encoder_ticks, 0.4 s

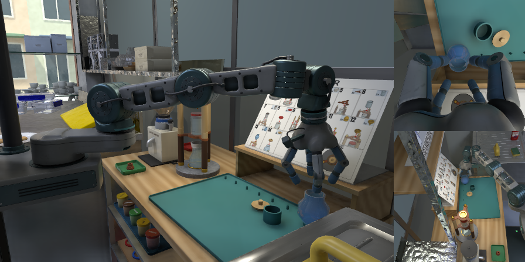R joints 21 30 72 21 -42 79 -56, 629 -437 905, 16 1 -99, 68 73 12, 67, tips 0 -43 158, 43 0 157, 0 43 158, -43 0 157. Torso joints 584. Base. Camera 19 -871 1192, 49 84 -23, 86 -50 0
2287,2390,2868,2287,1568,2941,1415,67,0,-43,158,43,0,157,0,43,158,-43,0,157,584,0,0,2048

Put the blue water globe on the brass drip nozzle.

2288,2390,2885,2270,1575,2935,1404,67,0,-43,158,43,0,157,0,43,158,-43,0,157,584,0,0,2048
